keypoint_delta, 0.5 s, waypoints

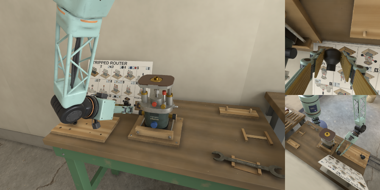R -115 436 721, 44 50 75, -87 3 49, 47. Base. Camera 1276, -3 45 89, 100 6 0

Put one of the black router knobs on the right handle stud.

R526443367491478521507518484 B500500500
